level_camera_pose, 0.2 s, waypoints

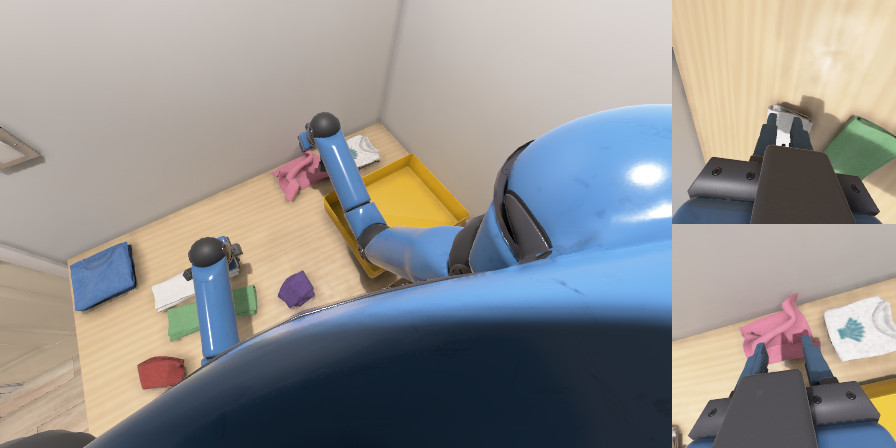R -84 649 622, -25 81 53, 91 0 42, 50. L -324 764 268, -14 94 30, 41 33 -85, 22. Base. Camera 844, 0 89 45, 100 0 0
R479662405475581553591500542050 L419691317486594530541533415022 B500500500

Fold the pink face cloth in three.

R479666405
